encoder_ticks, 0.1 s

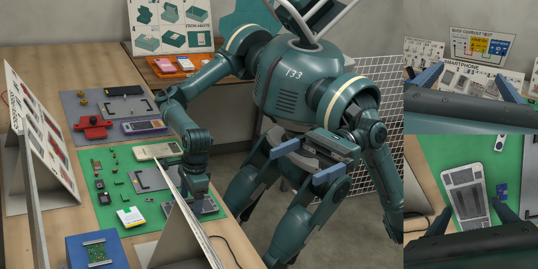R joints 64 2 -73 82 -119 101 87, 432 61 21, 0 1 -100, -23 -97 -1, 87. L joints 6 50 37 140 -129 70 13, 432 383 356, 99 -3 -11, -4 -99 -13, 110. Torso joints 340. Base. Camera 1058 868 862, -53 -67 -51, -82 57 10
2775,2069,1220,2986,699,3192,3036,87,2114,2621,2473,3641,585,2841,2195,110,340,0,0,2048

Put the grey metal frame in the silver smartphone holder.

2775,2068,1219,2982,701,3193,3035,87,2115,2621,2473,3641,585,2841,2195,110,340,0,0,2048
